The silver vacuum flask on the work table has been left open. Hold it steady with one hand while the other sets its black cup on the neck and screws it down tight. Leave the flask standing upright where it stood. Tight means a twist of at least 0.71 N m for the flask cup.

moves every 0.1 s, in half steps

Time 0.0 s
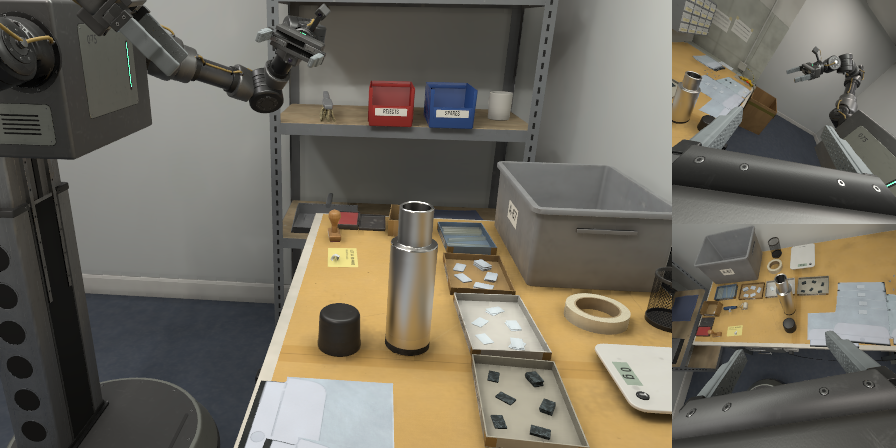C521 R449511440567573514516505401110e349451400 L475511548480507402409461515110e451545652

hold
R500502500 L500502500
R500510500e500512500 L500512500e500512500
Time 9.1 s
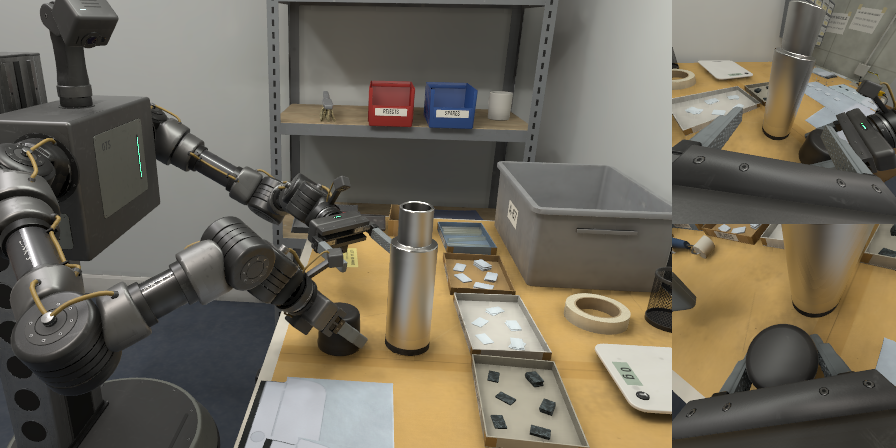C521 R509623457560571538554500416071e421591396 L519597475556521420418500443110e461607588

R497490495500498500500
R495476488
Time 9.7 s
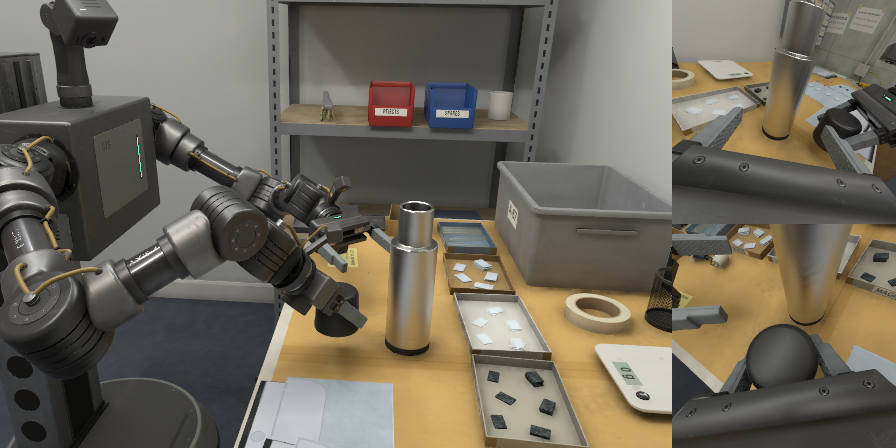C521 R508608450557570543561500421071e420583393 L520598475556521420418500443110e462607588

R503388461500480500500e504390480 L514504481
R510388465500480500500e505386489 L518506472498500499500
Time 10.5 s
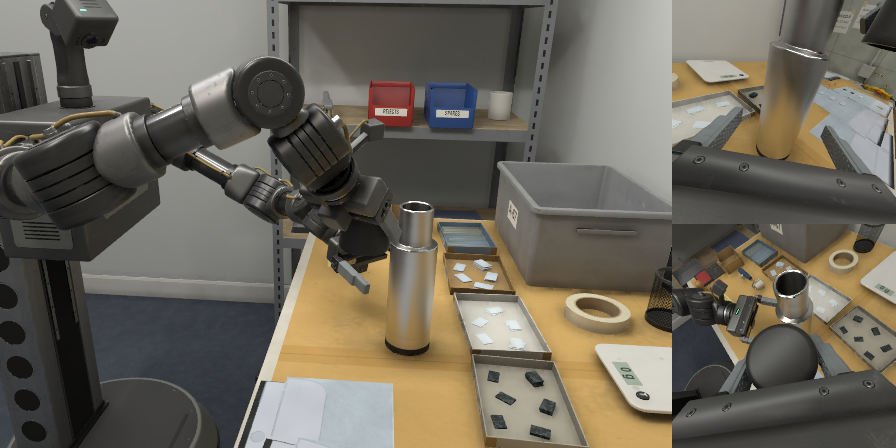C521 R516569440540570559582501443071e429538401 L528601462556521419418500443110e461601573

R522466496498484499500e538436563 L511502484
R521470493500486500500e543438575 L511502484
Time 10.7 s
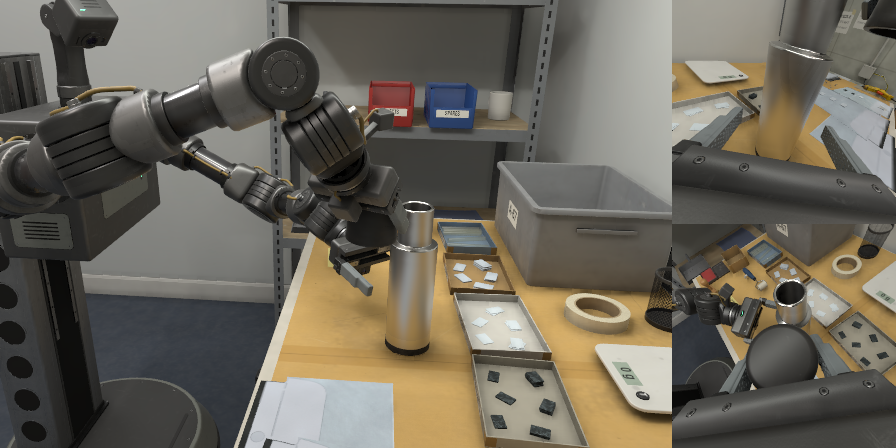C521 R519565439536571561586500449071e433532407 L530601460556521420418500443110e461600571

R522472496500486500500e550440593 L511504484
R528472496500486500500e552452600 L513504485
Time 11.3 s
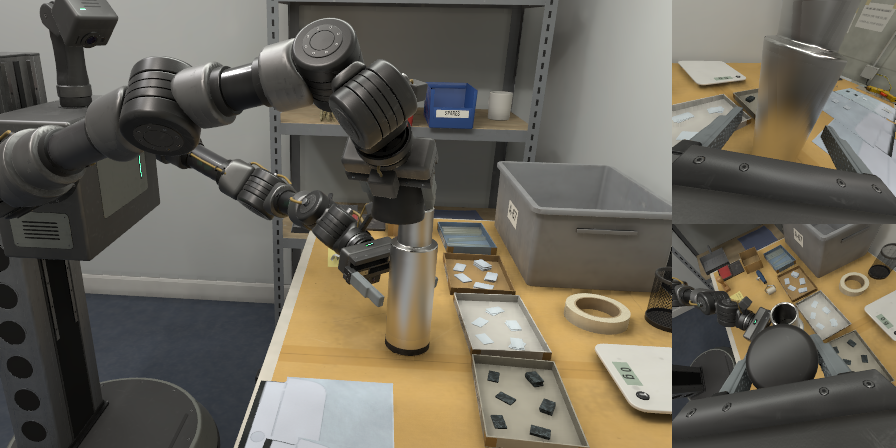C521 R527556437525571566594499465071e446524431 L534603453556520419418500443110e460595563

R520494497499486502500 L520508473
R509500496499492502500 L517506478
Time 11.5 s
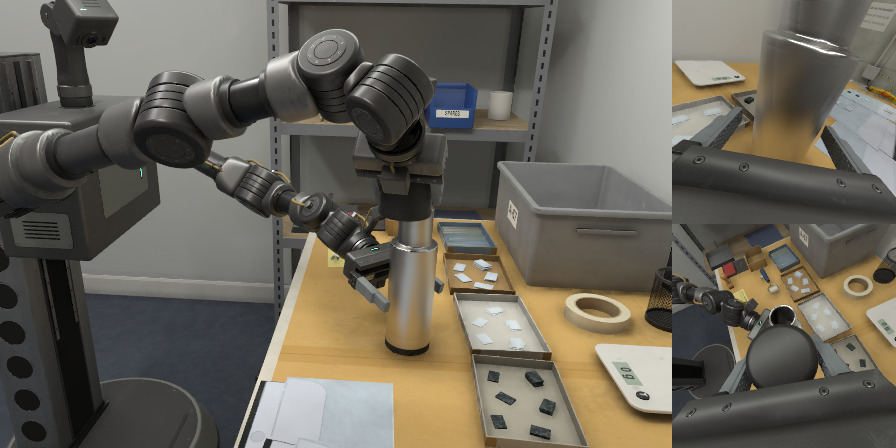C521 R529555437521571567595500470071e449529433 L536604451556520419418500443110e459591558

L509504484
L504502493
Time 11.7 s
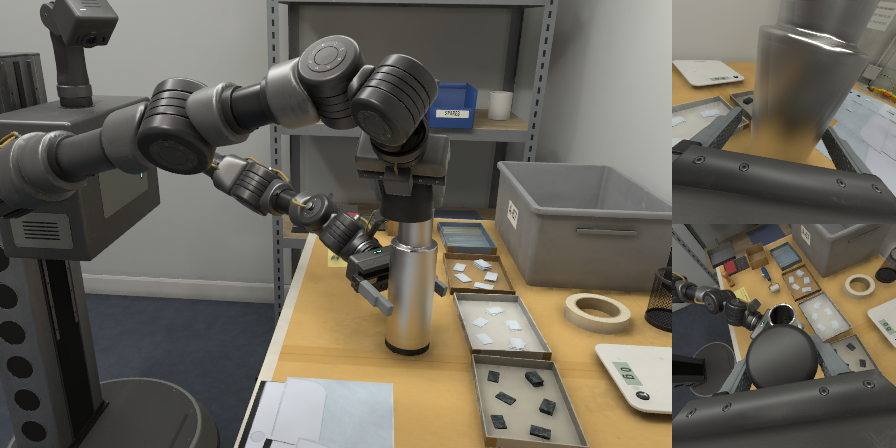C521 R529556437521571567596500471071e450531434 L537604449556520419418500443110e458589554

R499500502
R501500502502500501500
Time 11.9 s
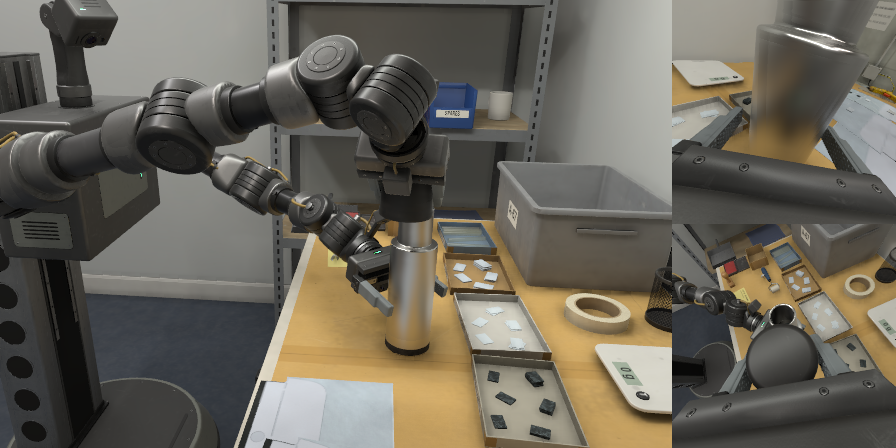C521 R529556437521571567596500470071e450531433 L537604449556520419418500443110e457588553

L500498500500500500460
L500500500500500500460
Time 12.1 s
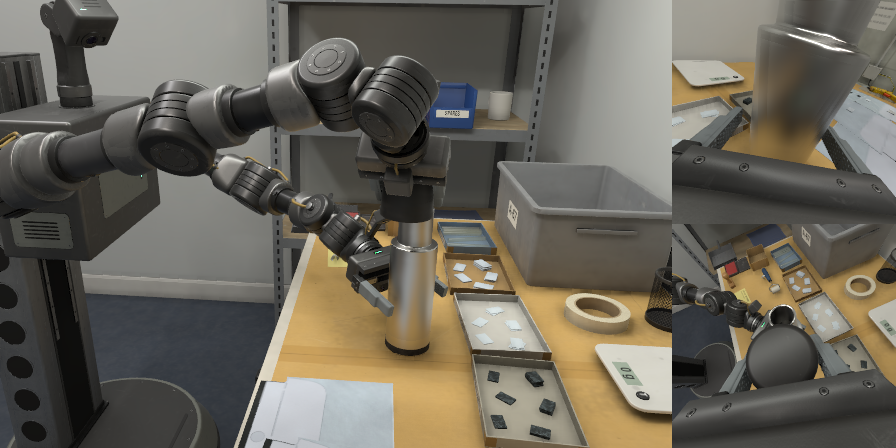C521 R529556437521571568596500471071e451531433 L537604449556520419418500443105e457588553

R498500499 L500498500500500500460
L499500502500500500460
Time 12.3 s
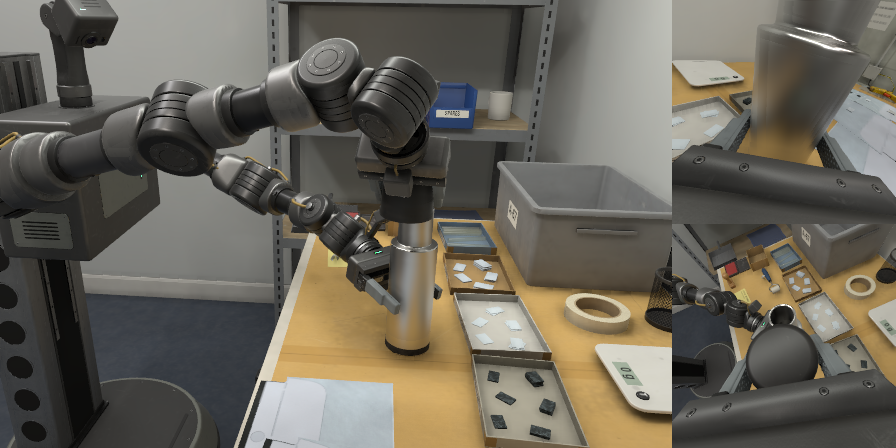C521 R529556437521571568596500470071e451531433 L537604449556521420418500443076e457588553

hold
hold
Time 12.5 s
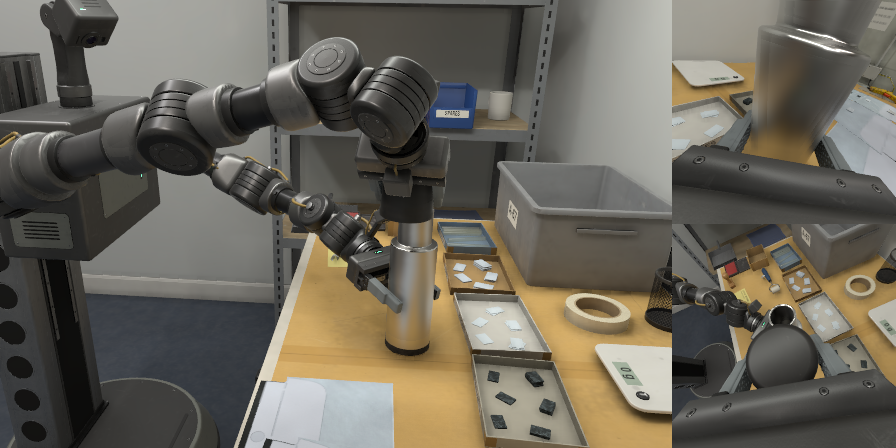C521 R529556437521571568596500470071e451531433 L537604449556520420418500443074e457588553

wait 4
R499498502
hold
hold
hold
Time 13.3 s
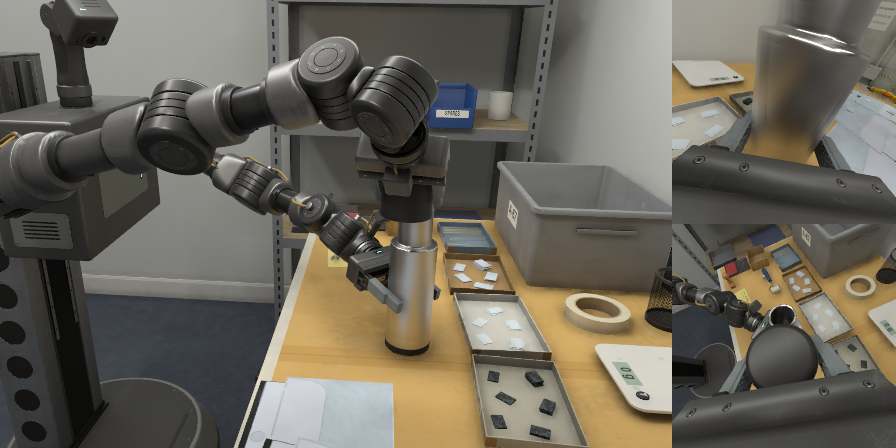C521 R529556437521571568596500470071e451531433 L537604449556520420418500443074e457588553

R502500509
R505500518e498490501
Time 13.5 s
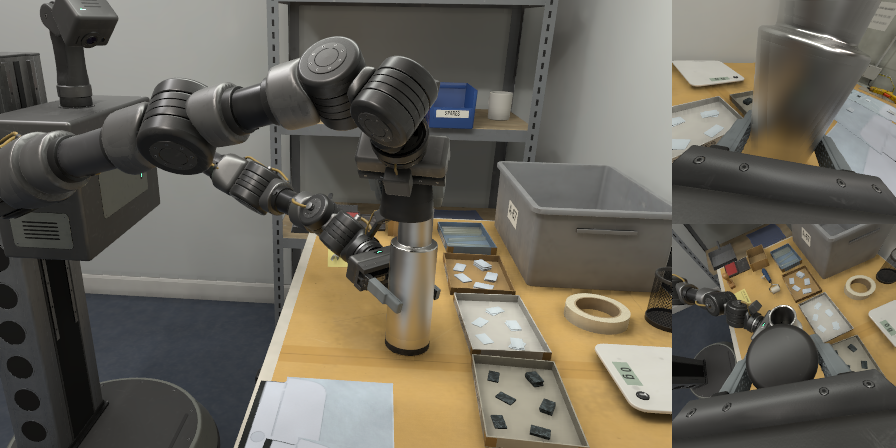C521 R529556438521571568596500470071e451531434 L537604449556520420418500443074e457588553

R511502534e493482502
R515502544e491478502
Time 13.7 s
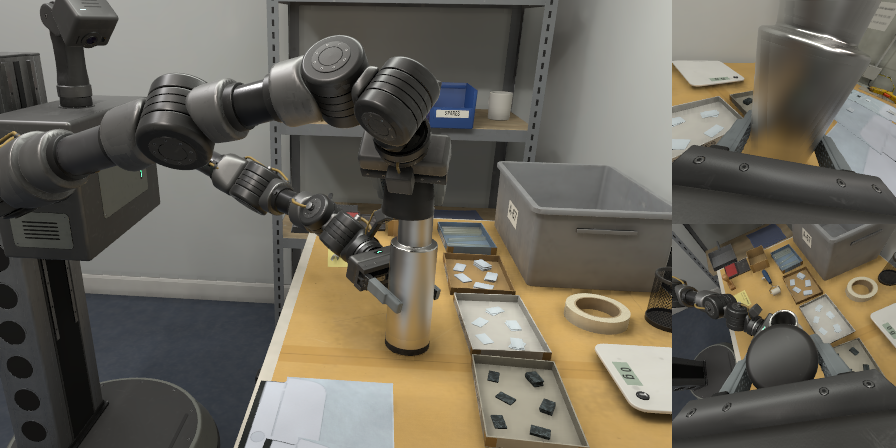C521 R530556442521571568596501471071e450529434 L537604449556520419418500443074e457588553

R517502557e494478507
R520504562
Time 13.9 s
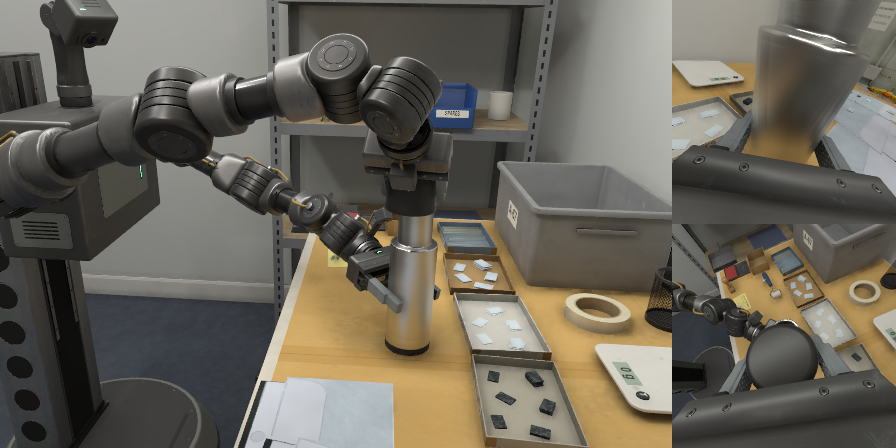C521 R532557447520571568596501471071e449527434 L537604449556520419418500443074e457588553

R520504562
R518506553
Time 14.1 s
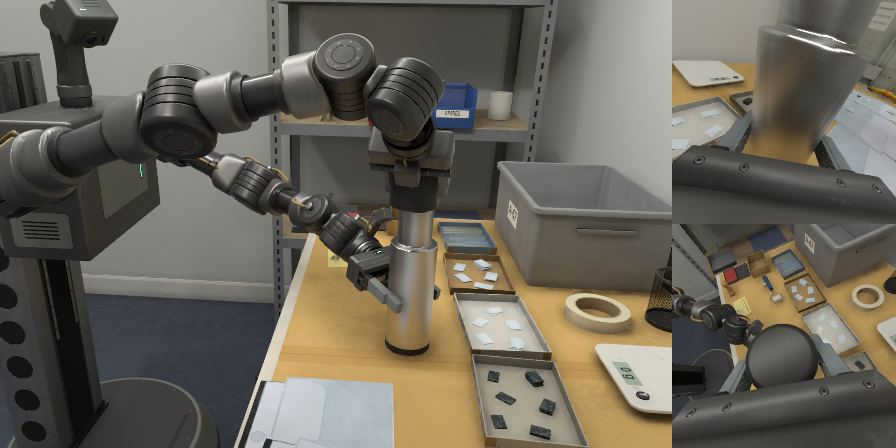C521 R534557453521571568596500471071e450526436 L537604449556520419418500443074e457588553

R513506541
R510508532
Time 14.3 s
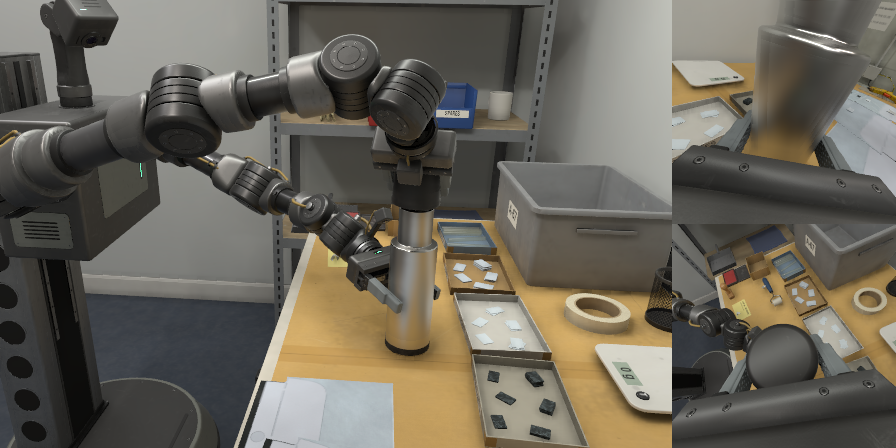C521 R535558457521571568596500471071e451526438 L537604449556520419418500443074e457588553

R507506521
R504504514
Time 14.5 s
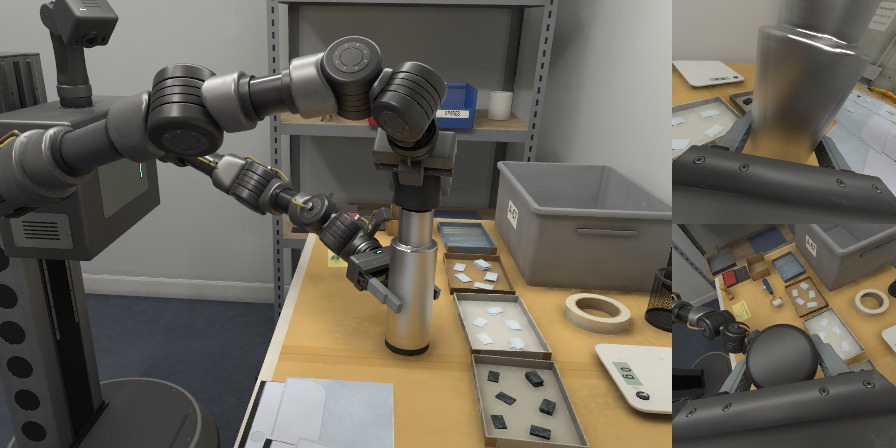C521 R536559459521571568596500471071e451527439 L537604449556520419418500443074e457588553

hold
hold
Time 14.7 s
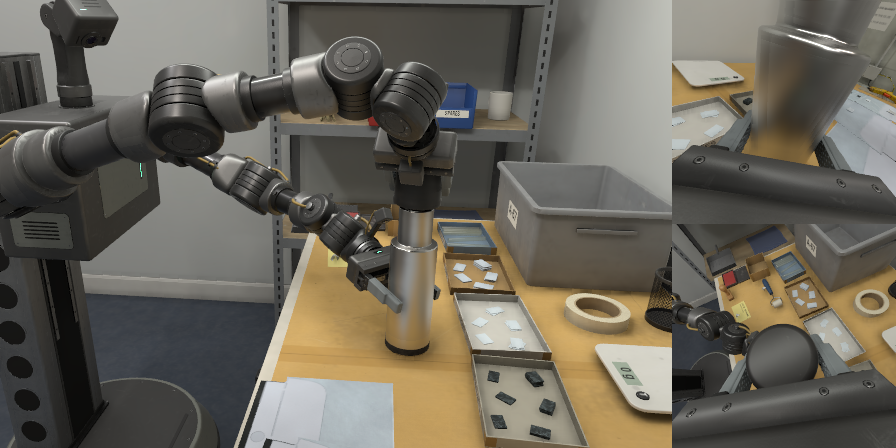C521 R536559460521571568596500470071e451527440 L537604449556520419418500443074e457588553

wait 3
R500500500
R500504500
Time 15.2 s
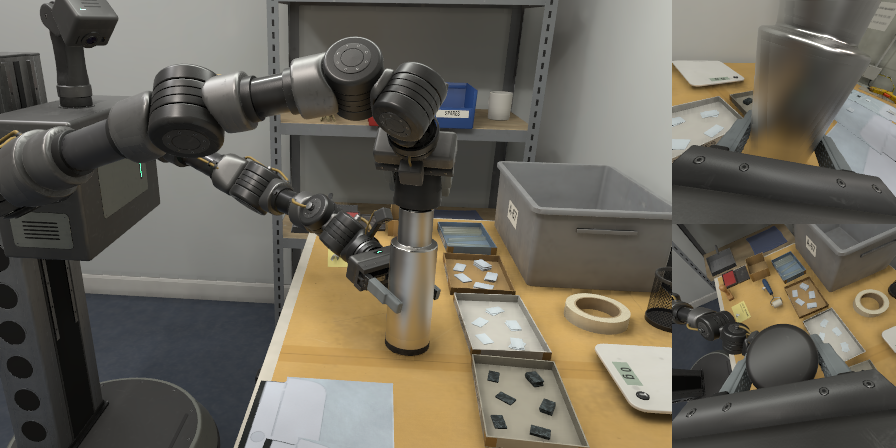C521 R536559459521571568596500470071e451527440 L537604449556520419418500443074e457588553

R498508499
R498510499
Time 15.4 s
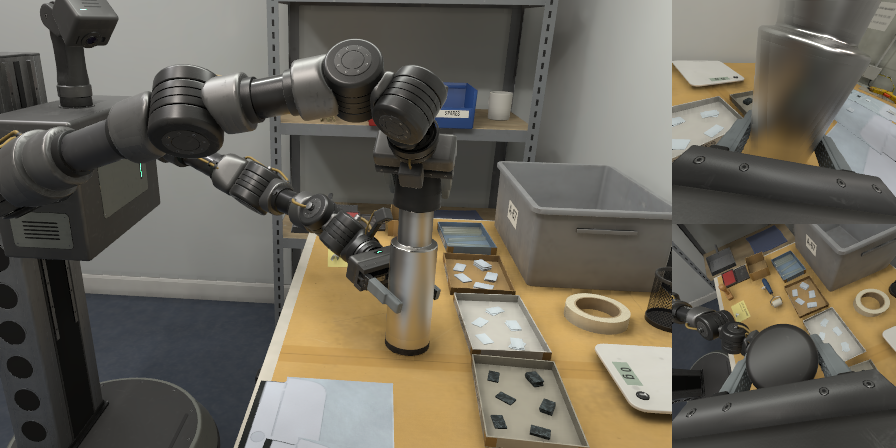C521 R536560459521571568596500470071e451527439 L537604449556520419418500443074e457588553

R498508499
R499508502
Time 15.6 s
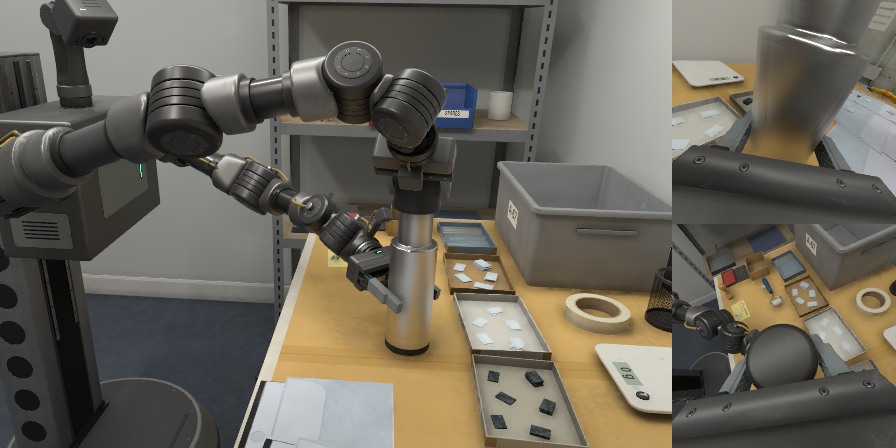C521 R536561459521571568596500470071e451527439 L537604449556520419418500443074e457588553

R499508502
R499508502
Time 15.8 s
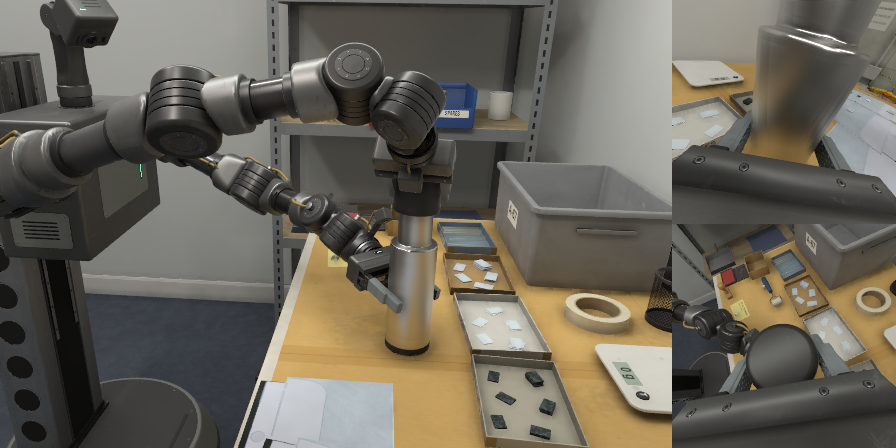C521 R536562459521571568596500470071e451527438 L537604449556520419418500443074e457588553

hold
R500502500
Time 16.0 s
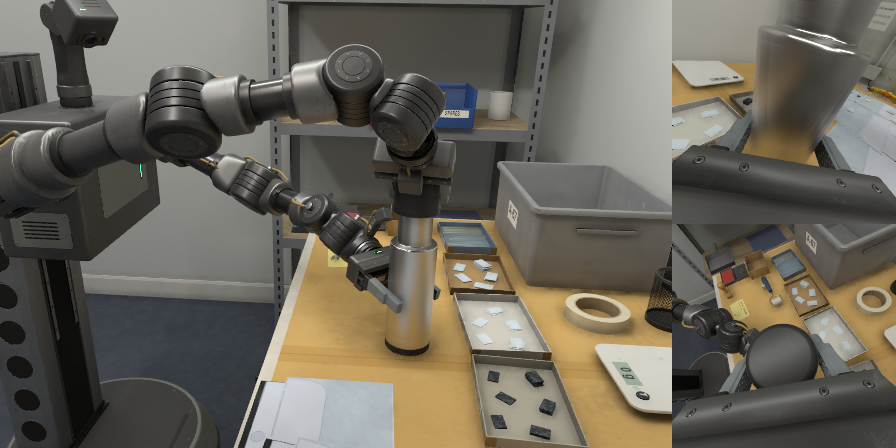C521 R536562460521571568596500471071e451527438 L537604449556520419418500443074e457588553

hold
hold
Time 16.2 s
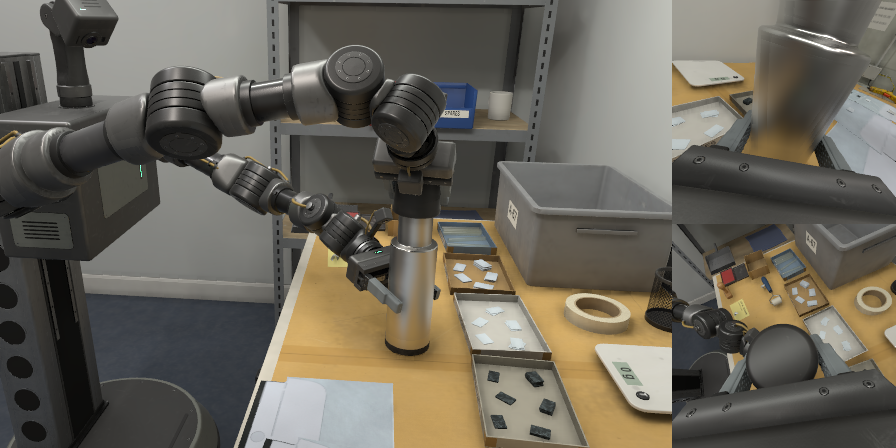C521 R536562459521571568596500470071e451527438 L537604449556520419418500443074e457588553

hold
R499506502
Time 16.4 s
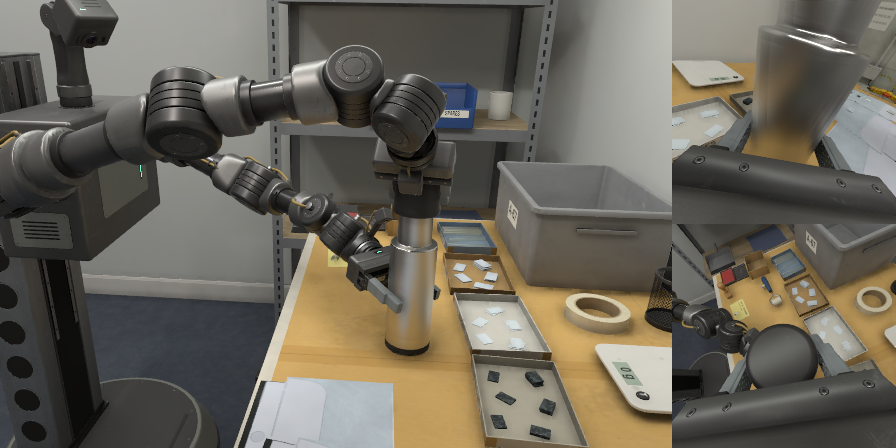C521 R536562459521571568596500470071e451527438 L537604449556520419418500443074e457588553

R499514502
R500524500
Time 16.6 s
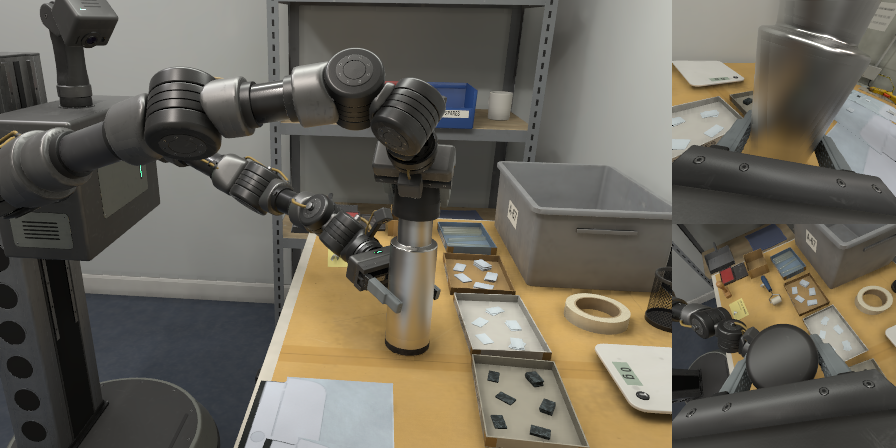C521 R536564460521571568596500470071e451527437 L537604449556520419418500443074e457588553

R500532500
R500536500 L500500500
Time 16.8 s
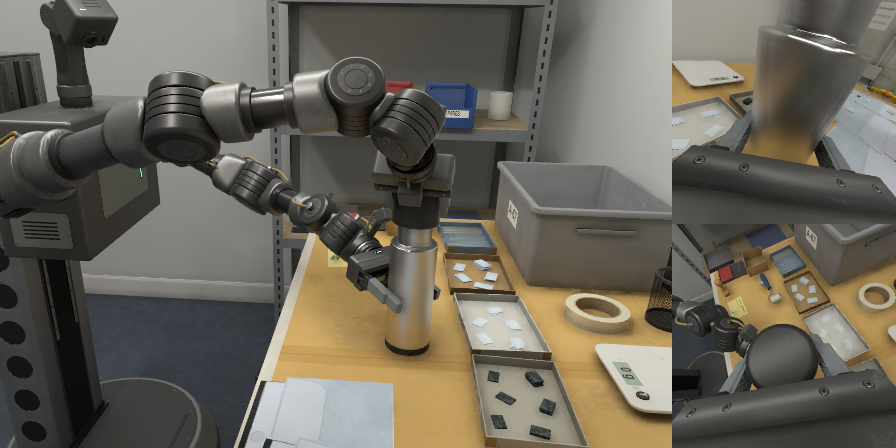C521 R536566459521571568596500470071e451528436 L537604449556520419418500443074e457588553

R499534502e501512490
R499528502e502512494
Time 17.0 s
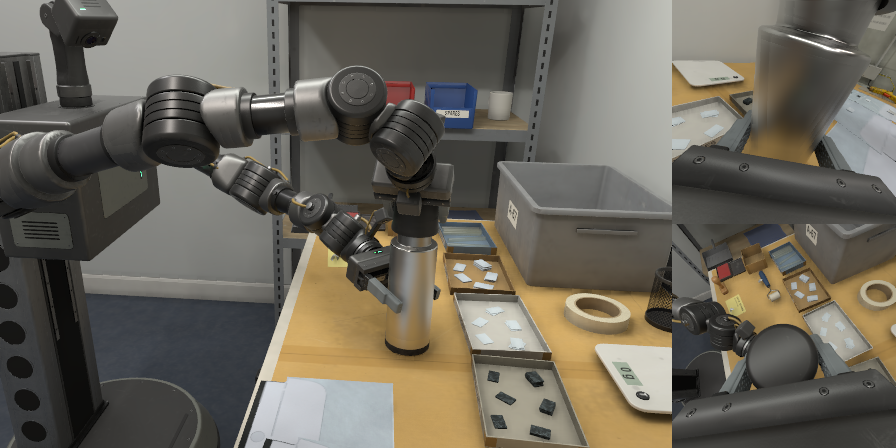C521 R536571459521571568596500470071e451530435 L537604449556520419418500443074e457588553

R499522502500502500500e498508491
R502514501500514500500
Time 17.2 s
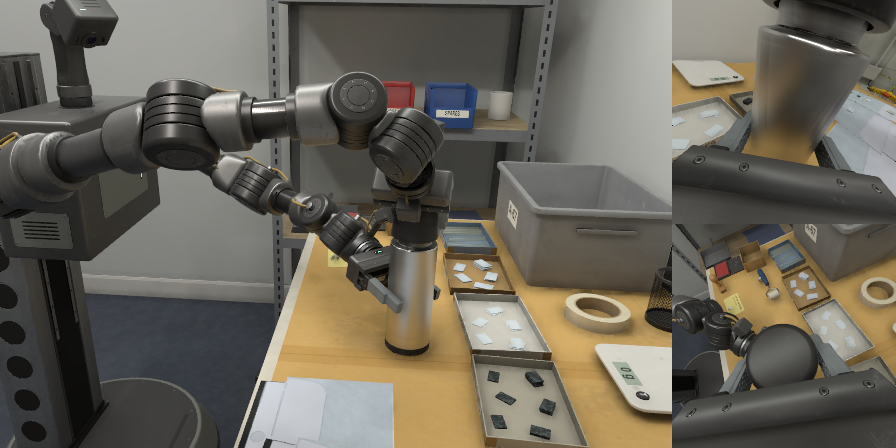C521 R536573459522571567595500469071e451531434 L537604449556520419418500443075e457588553

R504506499500528500500
R507502498501546502500
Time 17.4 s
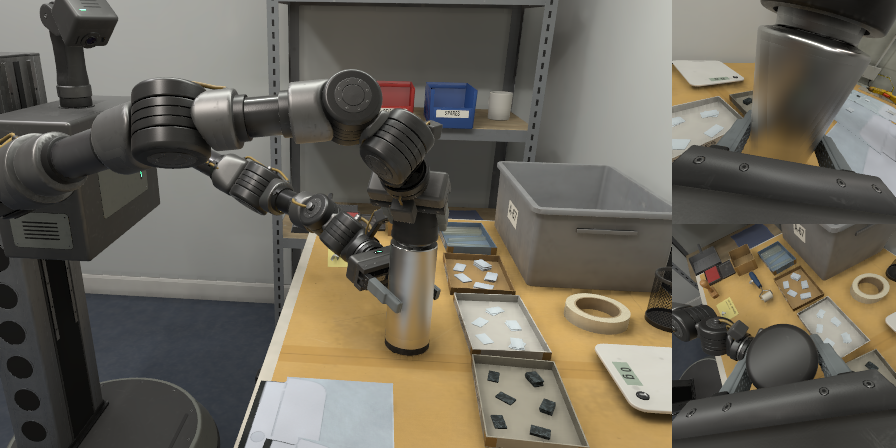C521 R537573459530571564591499459071e448529430 L537604449555520419418500443074e458588553

R509504496501560502500
R508502494501568502500
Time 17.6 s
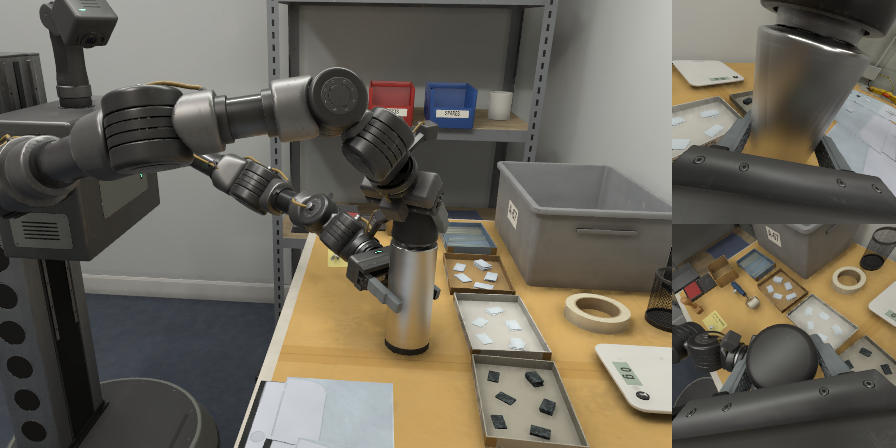C521 R537573459543571556580499440071e443530421 L537604449556520419418500443074e458588553

R509502492502570501500
R509500490501572502500
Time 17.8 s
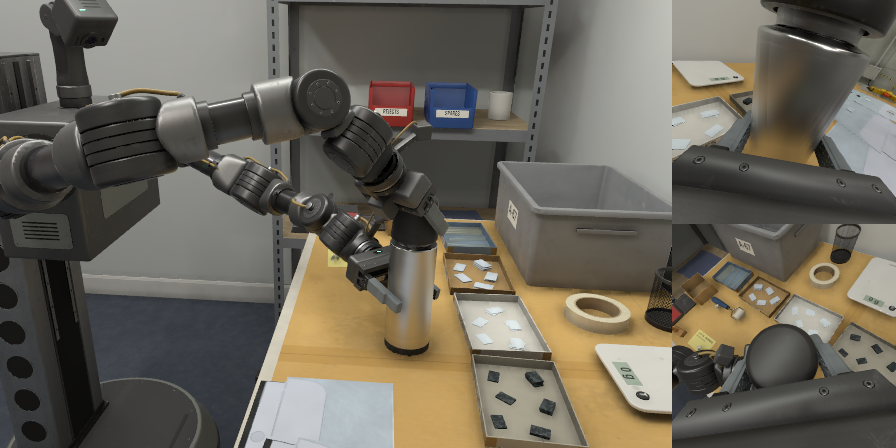C521 R538573458555570545563499423071e439532414 L537604449556520419418500443074e458589554

R507500490501572502500
R507500491501570502500
